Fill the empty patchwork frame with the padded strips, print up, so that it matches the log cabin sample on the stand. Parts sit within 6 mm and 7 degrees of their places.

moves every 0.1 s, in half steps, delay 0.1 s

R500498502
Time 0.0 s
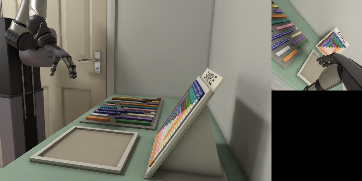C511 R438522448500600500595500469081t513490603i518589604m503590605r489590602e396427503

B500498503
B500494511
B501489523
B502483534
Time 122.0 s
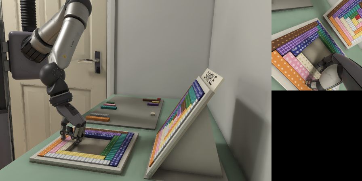C511 R457566403473596506593528478019t512518604i513562605m505536562r492534556e453461451

R512482500
R507472509500494498500i500500501
R505468522502486498500i500501500
R505470536503474495500i500501500
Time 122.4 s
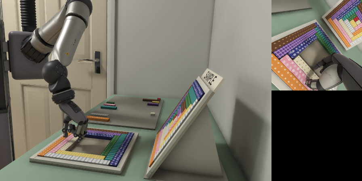C511 R459563404473596505594527479018t512518604i513560605m505536562r492534556e453461453

R505478548503464494500
R506484556505458493500e485476510
R509490561505456493500
R509494561505454493500
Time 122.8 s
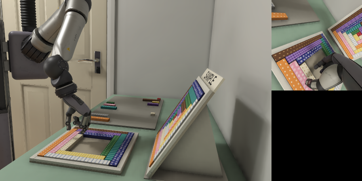C511 R460560411476597502597525499018t512518604i513561605m505536562r492534556e452457456

R509496563505454491500
R507498564505454491500
R507498564507454491500
R507498564507454493500
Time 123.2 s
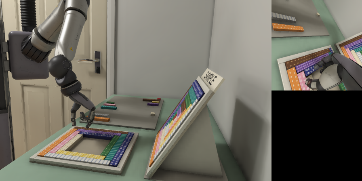C511 R462560421480598499595520524018t512518604i513561605m505536562r492534556e450454457

R509498561507452493500
R509498561505454491500
R507500562505454491500e493490505
R507498562505454491500e493490505
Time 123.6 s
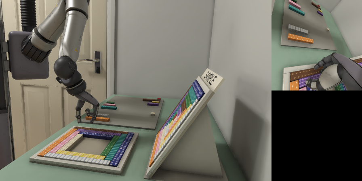C511 R463560431485599497586515549018t512518604i513561605m505536562r492534556e449452459

R507498562505454493500e495492507
R507498562507454493500
R507498562507454493500
R509498561505454491500
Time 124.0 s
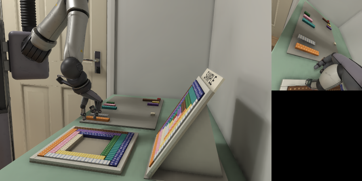C511 R465560441490599497571510570018t512518604i513561605m505536562r492534556e448451460

R509498561505454491500
R509500561505454491500
R507500562505454493500
R506502560505456493500
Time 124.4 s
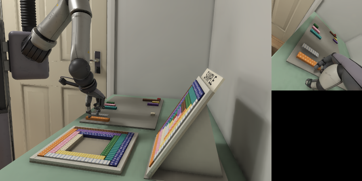C511 R466560450495600497550505586018t512518604i513561605m505536562r492534556e448450463

R506502554505458493500
R504504546505466493500e502502502
R505506534503474495500
R503506522502484498500
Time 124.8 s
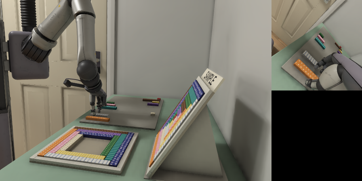C511 R468560459499600499530501595018t512518604i513561605m505536562r492534556e449450465

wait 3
R498498502
hold
R498500502
R500514500
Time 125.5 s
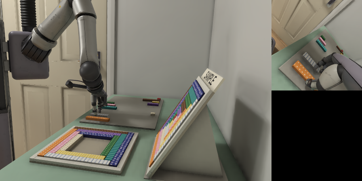C511 R468561461500600500525500597018t512518604i513561605m505536562r492534556e450451465

R500526500
R500530498
R500526500t500504500i500496500
R500518500t500505500
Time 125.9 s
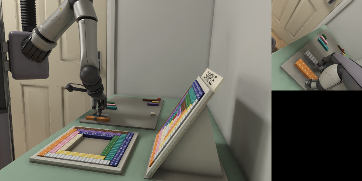C511 R468565461500600500525500597018t512518604i513561605m505536562r492534556e451453463

R498512502t500505500i500495500
Rt500505500i500495500
Rt500504500i500495500
Rt500504500i500495500
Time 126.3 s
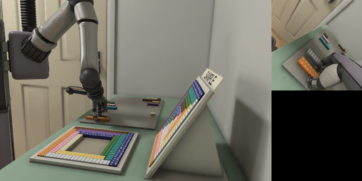C511 R468567461500600500525500597010t512524605i513556605m505536562r492534556e452455462

R498498500t500502500i500494500
R500484498t501503499i501496499
R499470492t501508497i501492497m500500498r500500498
R501460467500498498500t501509497i501492497m500500497
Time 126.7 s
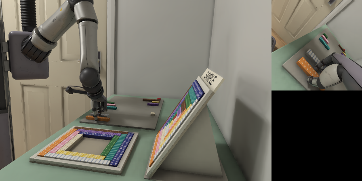C511 R468566460500600500525500597008t513524605i513553606m505536562r492534556e452455462

R503460435499498496500t500510497i501491497r500500497e486490486
R506470400499498494500m500500497e493506463
R507482376499500494500r500500498e498522444
R505492364499498494500t501509498m500500497r500500498e503536435
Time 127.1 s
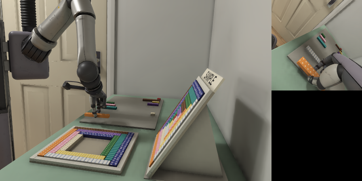C511 R469560449502600500524500597007t512525604i513553605m505537559r492534552e450453461

R505498360499498494500e502544429
R505498360497498492500m500500497r500500498e500550425
R507500360497498492500e495554424
R506500358497498492500m500500498r500500498e491562422
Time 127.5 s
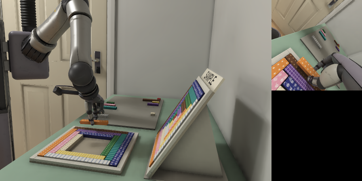C511 R470560429506600500523499597007t512525604i513553605m505537556r492534551e450459450

R505500360497498492500e487568421
R504502370m500501498r500501498e481570426
R504504386497500494500
R504508413497500494500
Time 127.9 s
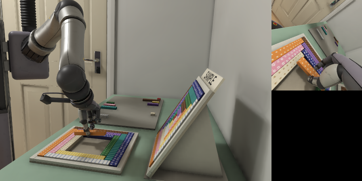C511 R472560404510600499522499598007t512525604i513553605m505537554r492535548e448469437

R502510439
R501508467r500501499
hold
hold
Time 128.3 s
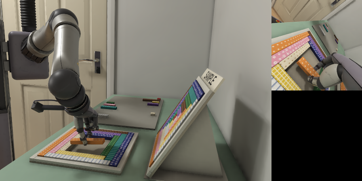C511 R472561393512599498522499598007t512525604i513553605m505538553r492536547e446478430

hold
hold
R500508500
R500518500
R496520503
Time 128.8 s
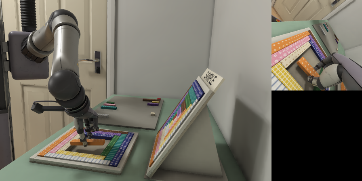C511 R472562393512599498522500598007t512525604i513553605m505538553r492536547e446478429

R492518503
R493514505501500506500
R497514505502500514500
R500512502503500518500
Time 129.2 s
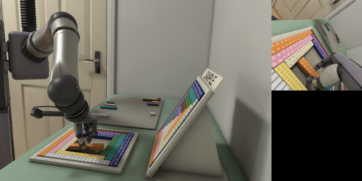C511 R471565393511599498522500598007t512525604i513553605m505538553r492536547e445480429

R500510500503500520500t501507498i501494498
R500506502500500516500t500502500i500498500
R501502504493500509500t500499500i500501500
R501496506479500507500t500498500i500502500
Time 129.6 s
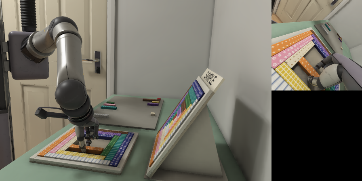C511 R471567393500600499522501598008t512525604i513554605m505538553r492536547e446484428

R501490508467500507500t500497500i500503500
R499488504461500508500t500496500i500504500
R498488498463500507500t500495500i500505500m500499504r500499504e523456547
R494492483473500506500m500498506r500498505e509478521
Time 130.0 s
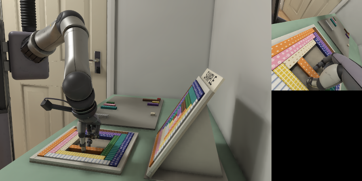C511 R471566393497598482521518596014t512521605i513558605m505538553r492536547e450478434

R492494471m500499506r500498506
R491498467t501498500i500501500m500500505r500499505
R494498471m500501504
R495500480m500500502r500500502
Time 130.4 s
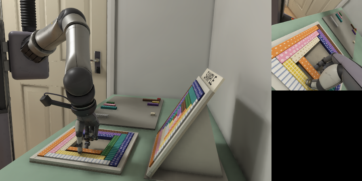C511 R470566389495596473521527594018t512518604i513561605m505536560r492534554e451476436

R497500490m500500501
Rm500500501
R498500498
hold
hold
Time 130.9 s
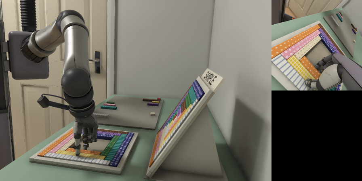C511 R470566387495596473521527594019t513517604i513563605m505536562r492534555e450478434

Ri500498500
hold
R501500506i500497500
R502500514
R502492516
R502480514
R505470522
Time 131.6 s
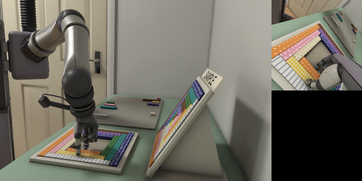C511 R470566388494596473521528594018t513517604i513560606m505536562r492534555e451477435

R514464542502500500500i500501500
R526468571504500497500
R537476602
R543486621506498497500e515450565
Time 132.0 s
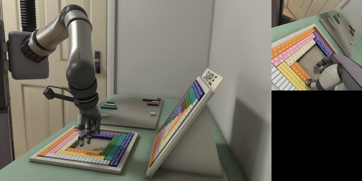C511 R472562392495596473521527594019t513517604i513561606m505536562r492534555e452472440

R547492631506498497500e511454567
R547496635508498497500e509460565
R547498635508500497500e509466565
R547498635508500497500e509472563
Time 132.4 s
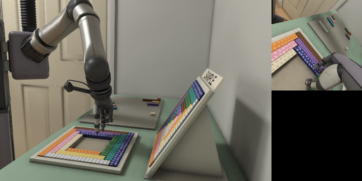C511 R480560413497597476521524595019t513517604i513561606m505536562r492534555e455464451

R547498635508500497500e507474564
R547498635506498497500e505478562
R547498635506498497500
R547498635508498497500
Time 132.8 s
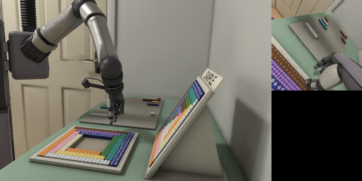C511 R488560435499598480521520596019t513517604i513561606m505536562r492534555e456459462

R547498635508500497500
R547498635507500495500
R545498635507500495500
R545498635e504500554
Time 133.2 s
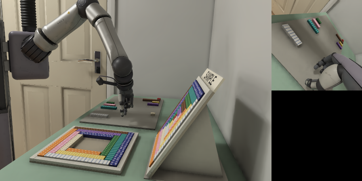C511 R496560457500599483521516596019t513517604i513561606m505536562r492534555e457457473

R547498635508498497500
R547498635508498497500
R547498635507498495500
R547498635505500495500
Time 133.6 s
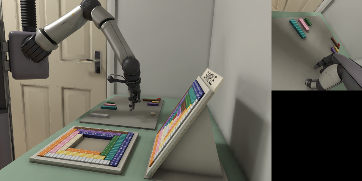C511 R505560479502599487520512597019t513517604i513561606m505536562r492534555e458458482

R547498635505500495500
R545498635508500497500
R545498635508498497500
R547498633507498495500e505536552
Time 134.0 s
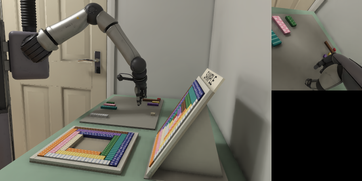C511 R513560501504599490520509598019t513517604i513561606m505536562r492534555e459461493

R547498633507500495500e507540550
R547498635507500495500e507546550
R545498635507500495500
R542500629
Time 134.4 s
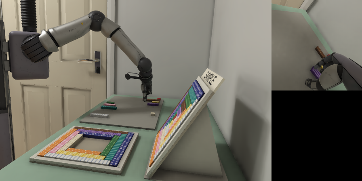C511 R521560523506600494520505598019t513517604i513561606m505536562r492534555e460468502

R541500617506500497500
R534504598506500497500
R524506573
R513506547
